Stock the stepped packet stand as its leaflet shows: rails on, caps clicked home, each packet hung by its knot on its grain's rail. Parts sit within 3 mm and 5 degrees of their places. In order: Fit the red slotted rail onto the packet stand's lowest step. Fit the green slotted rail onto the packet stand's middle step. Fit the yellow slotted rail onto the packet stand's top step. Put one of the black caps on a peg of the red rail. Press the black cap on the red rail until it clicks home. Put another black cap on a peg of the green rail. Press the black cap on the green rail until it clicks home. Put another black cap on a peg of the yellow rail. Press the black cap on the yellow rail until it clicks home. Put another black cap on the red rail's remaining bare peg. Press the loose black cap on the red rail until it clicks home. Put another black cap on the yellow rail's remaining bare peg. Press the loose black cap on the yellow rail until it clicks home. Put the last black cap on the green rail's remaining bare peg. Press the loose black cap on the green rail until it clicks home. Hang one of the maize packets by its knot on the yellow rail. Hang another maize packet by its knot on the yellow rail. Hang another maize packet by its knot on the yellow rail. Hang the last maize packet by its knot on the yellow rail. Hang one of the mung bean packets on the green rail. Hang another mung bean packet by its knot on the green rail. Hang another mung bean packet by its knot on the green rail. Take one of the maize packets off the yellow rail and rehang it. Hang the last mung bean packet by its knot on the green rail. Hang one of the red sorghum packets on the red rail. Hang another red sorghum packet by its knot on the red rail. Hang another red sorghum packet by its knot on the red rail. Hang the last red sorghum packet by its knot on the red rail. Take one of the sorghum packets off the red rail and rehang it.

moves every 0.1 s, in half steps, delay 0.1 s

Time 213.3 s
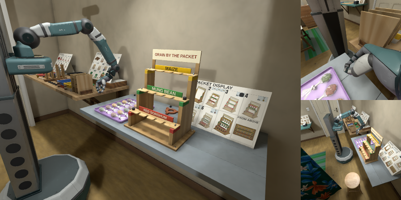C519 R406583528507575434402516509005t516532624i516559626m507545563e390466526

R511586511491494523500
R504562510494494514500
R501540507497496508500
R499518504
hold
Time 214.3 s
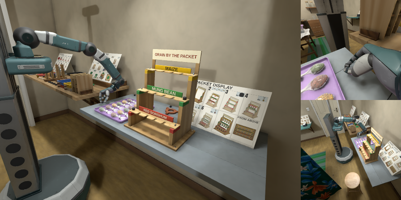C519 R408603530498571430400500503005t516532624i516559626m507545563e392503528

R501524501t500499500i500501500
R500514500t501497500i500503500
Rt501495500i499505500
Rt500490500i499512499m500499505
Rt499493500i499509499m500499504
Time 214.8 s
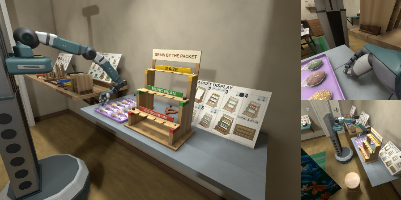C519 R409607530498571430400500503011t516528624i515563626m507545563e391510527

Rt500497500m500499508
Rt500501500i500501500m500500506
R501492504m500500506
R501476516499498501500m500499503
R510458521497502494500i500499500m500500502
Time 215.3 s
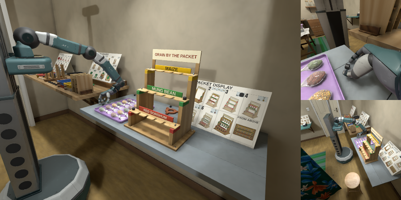C519 R409606531498571430400500503019t515524624i515571625m507544572e391509527

R531442520496512484500m500500502
R557438509494524475500
R576442492493536467500
R586446482492544463500
R588448478492546463500
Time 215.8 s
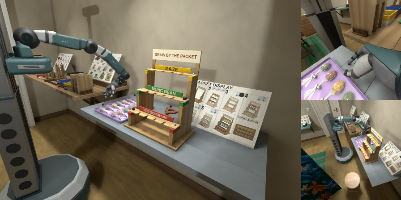C519 R422591533498567426405522523018t515524624i515570625m507543574e395498525

R588448478493546462500
R586448479495546463500
R585448481495546463500
R585448481496546462500
R584448482497546463500
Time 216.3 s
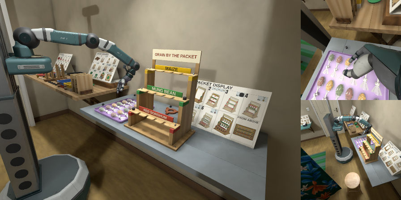C519 R446576526487565425437553557018t515524624i515570625m507543574e403489514

R584446482497548463500
R585446481500548463500
R584446479502548465500
R582444478502550465500
R579444478503552466500
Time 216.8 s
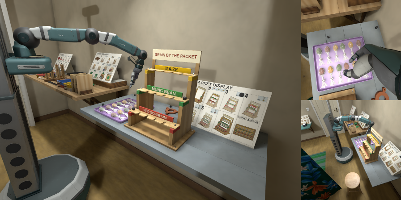C519 R469562520477570433489567573018t515524624i515570625m507543574e407483504

R579444475504552467500
R579444475507552468500
R577444475509552466500
R575444474510552468500
R572444474511552469500
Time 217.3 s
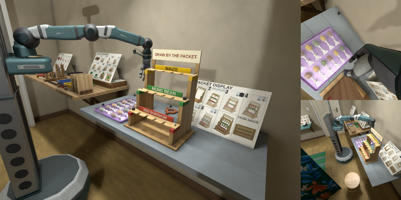C519 R490547514470582451546558567018t515524624i515570625m507543574e410478495

R569448474513548473500
R558454476511540477500
R541466482510528482500
R526476489507518487500
R510490496
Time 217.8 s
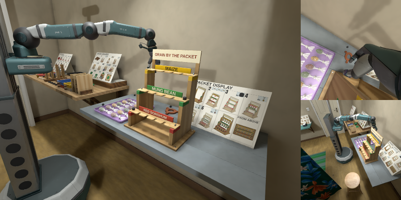C519 R505535508474592470579538548018t515524624i515570625m507543574e411477489

hold
hold
hold
B500500504
B500500517
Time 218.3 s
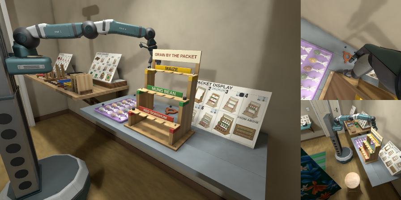C519 R506534508474592471580537547018t515524624i515570625m507543574e411476489

R500500500 B501500535
R499500504 B502500549
B501500552
B501500546
B500500532
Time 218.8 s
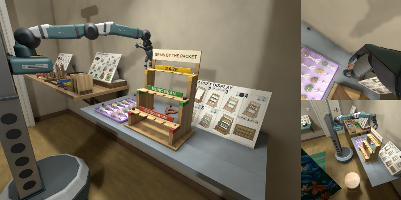C519 R497535537479592468572537559018t515524624i515570625m507543574e407476502

B499500514
R501500496 B493500508
B484500515
R499496499 B473499529
R496496501 B463498544
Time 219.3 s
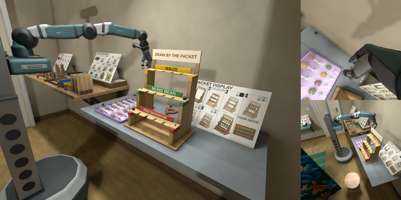C519 R490535543481592467568537563018t515524624i515570625m507543574e402475505

R494498503 B454497554
B447496560
B441496564
R500500500 B436495567
B434494570
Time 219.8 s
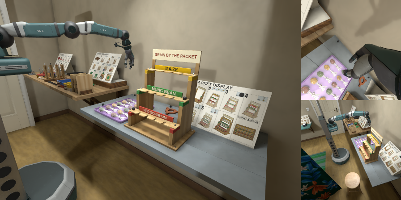C519 R453534555488592463555537575018t515524624i515570625m507543574e377475501

B433494570
B433494566
B436495562
B441495556
B447496550
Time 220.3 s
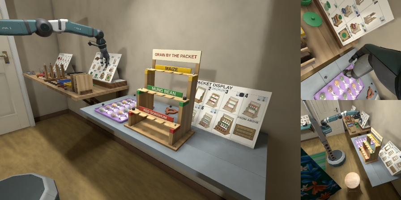C519 R403534558498592462534537587018t515524624i515570625m507543574e344476486

B454497542
R503502500 B463497533
B473498525
R503502503 B484498513
B494498503
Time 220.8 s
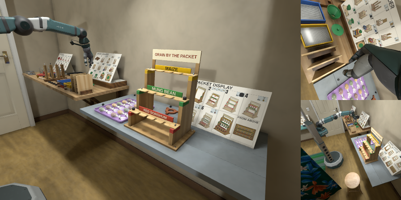C519 R376534553503592462521537591018t515524624i515570625m507543574e325476473

hold
hold
R499500499
hold
hold
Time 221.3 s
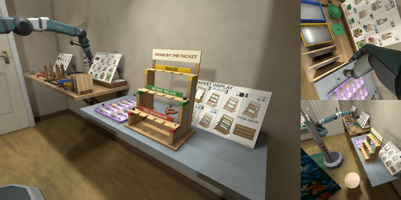C519 R377534553503592462521537590018t515524624i515570625m507543574e325476471

hold
hold
hold
hold
R513504499503510500500 B500500500
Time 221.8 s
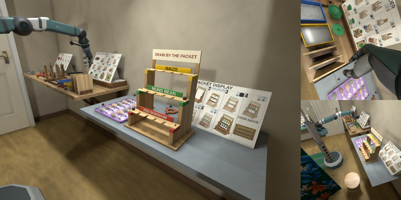C519 R376534553503592462521537591018t515524624i515570625m507543574e324476471

R527508496508522500500
R545516489516536502500
R557524483521546502500
R561538479527554502500
R561552473531558503500
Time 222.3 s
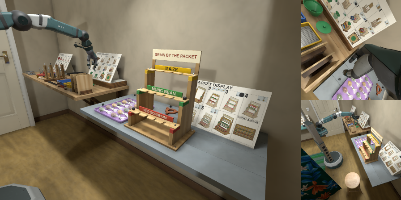C519 R386539551492596475547526584018t515524624i515570625m507543574e328470468

R554568469531556503500
R548578466533554504500
R543586461533552504500
R537592455533548504500
R533594451535546504500
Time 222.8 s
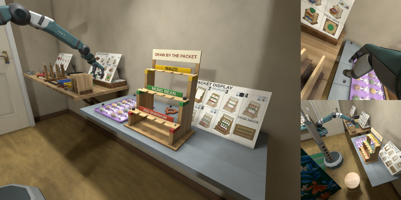C519 R399559543484598511583508555018t515524624i515570625m507543574e333464461

R530594445535546504500
R527592439537544503500
R526592435537542503500
R522586436537538503500
R517578441534534503500
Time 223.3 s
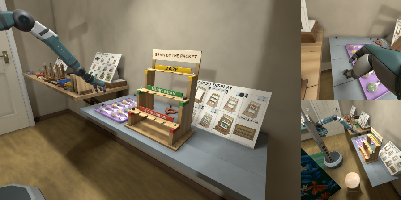C519 R406584529492587548598500517018t515524624i515570625m507543574e340471457

R512558452525524503500
R509538466517516500500
R504518482508508500500
R501506493
hold
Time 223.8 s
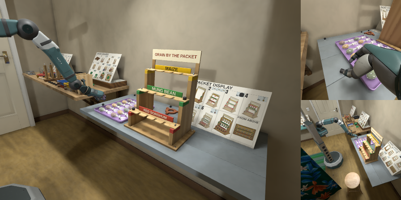C519 R409595521500577563600499500018t515524624i515570625m507543574e344482455

hold
R501516507501500499500
R501532516503500500500
R500544523
R500544523501498501500
R498538518
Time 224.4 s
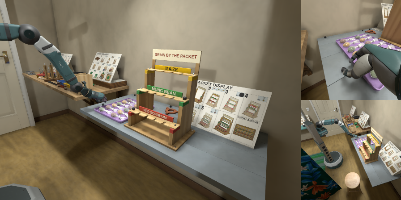C519 R409601524500577564600500501018t515524624i515570625m507543574e344489456

R500526514
R500514506
hold
R500500500
Rt500505500i500495500
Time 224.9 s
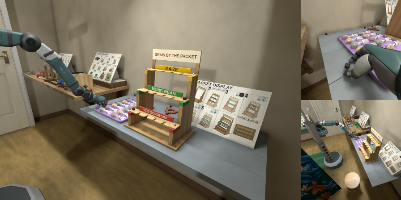C519 R409607527499576565600500501018t515524624i515570625m507543574e343496457

hold
Rt500505500i500495500
Rt499505500i500495500
Ri500495500
Rt500504500i501495500
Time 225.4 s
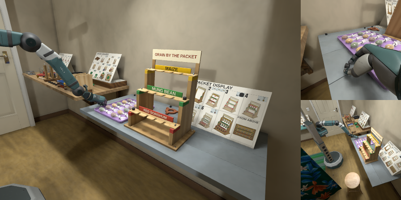C519 R409607527499576565600500501009t515530625i515564625m507543574e343496457

Rt500505500i501495500
Rt500502499i500497499
Rt501506498i501494498m500500498
Rt501508497i501492497m500500497
Ri501493498
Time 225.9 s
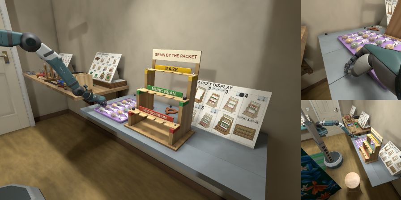C519 R409607527499576565600500501005t515532624i516560625m507544574e343496457

Rt501508498i501493498m500500497
Rm500500497
Rm500500497
hold
R500496500m500500497
R500480500
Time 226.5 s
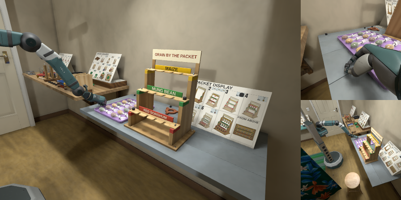C519 R409607527499576565600500501005t515532624i516560625m507544569e343496457

R500464500499498499500
R500460503492490491500m500500497
R500464506483482483500
R499472510475470474500
R499478510465462467500m500501498
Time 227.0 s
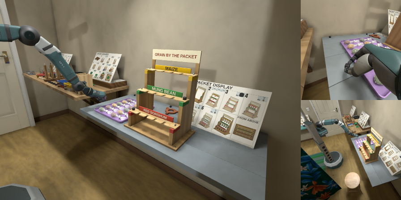C519 R409598527500582558599491512005t515532624i516560625m507544565e343488457

R500482508461458463500
R501484507461456460500
R501492504462456459500
R501496501462456459500
R500498500461456457500
